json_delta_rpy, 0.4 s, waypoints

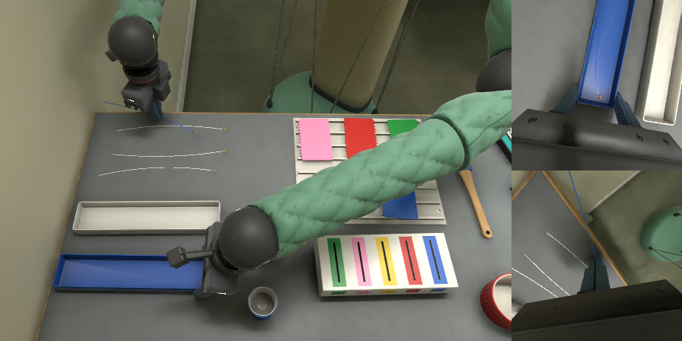R 741 -58 868, 2 1 -100, -95 -30 -2, 1. L 937 274 868, 26 -33 -91, -78 -63 0, 60. Camera 1029 472 1590, -38 -31 -87, -64 77 1

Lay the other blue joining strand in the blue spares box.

{"right": {"position": {"x": -4.2, "y": -1.3, "z": 54.2}, "rotation": {"roll": 1.9, "pitch": -6.8, "yaw": -0.1}, "grip": 0.03}, "left": {"position": {"x": -0.7, "y": 0.2, "z": 0.6}, "rotation": {"roll": -0.1, "pitch": 0.0, "yaw": 0.0}, "grip": 0.51}}
